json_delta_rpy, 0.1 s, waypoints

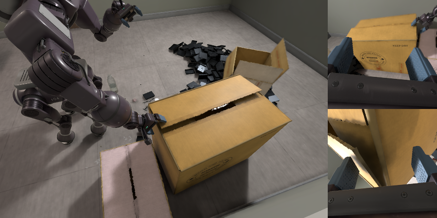R 586 -582 548, 71 7 -70, -70 -8 -71, 94. L 606 -9 859, 38 -92 -7, -86 -32 -40, 94. Camera 493 -1018 1254, 18 59 -79, 96 -29 0

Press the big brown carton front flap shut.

{"right": {"position": {"x": -0.1, "y": -0.1, "z": -4.0}}, "left": {"position": {"x": -0.1, "y": 0.2, "z": 0.3}, "rotation": {"roll": -0.1, "pitch": 0.8, "yaw": -0.1}}}
